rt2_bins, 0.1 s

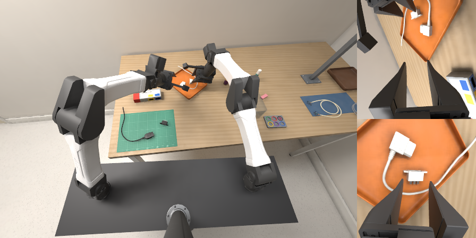R 653 -120 51, 32 23 -92, 95 -9 31, 42. L 550 -5 144, 70 -25 -66, -62 23 -75, 34. Camera 20 -3 688, 48 -2 -87, -5 -100 0

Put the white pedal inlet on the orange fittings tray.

0 123 122 144 128 126 128 112 128 128 128 128 128 128 138
